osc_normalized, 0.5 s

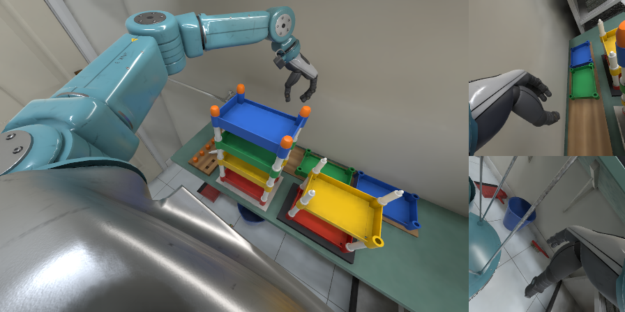R 129 -223 600, 4 -4 -100, 92 38 2, 96, tips 15 -12 123, 21 106 124, 4 106 125. L 601 175 1152, 1 -1 -100, -66 75 -1, 37, tips 15 -21 124, 21 -73 125, 4 -72 125. Base. Head 38 53. Camera 95 46 1459, 47 37 -80, 62 -79 0

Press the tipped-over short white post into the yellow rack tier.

[0.000, 0.000, 0.000, 0.000, 0.000, 0.000, -1.00, 0.000, 0.000, 0.000, 0.000, 0.000, 0.000, 0.000, 0.000, 0.000, 0.000, 0.000, 0.000, 0.000, 0.000, 0.000, 0.23, 0.000, 0.000, 0.000, 0.000, 0.000, 0.000, 0.000, 0.000, 0.000, -0.019, 0.586, -0.138, 0.000, 0.000]
